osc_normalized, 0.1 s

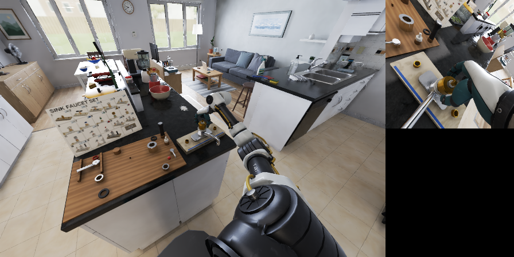R 506 -552 130, -1 -1 -100, 97 24 -1, 58, tips 15 10 124, 24 84 126, 6 83 125, -10 40 66, -22 39 60. Base. Head -42 38. Camera 57 -64 624, 58 -52 -63, -67 -74 0

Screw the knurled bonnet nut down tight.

[0.001, 0.001, 0.003, 0.002, -0.002, 0.216, -0.22, 0.000, 0.000, 0.000, 0.000, 0.000, 0.000, 0.000, 0.000, 0.000, 0.000, 0.000, 0.000, 0.000, 0.000, 0.000, 0.000, 0.000, 0.000, 0.000, 0.000]
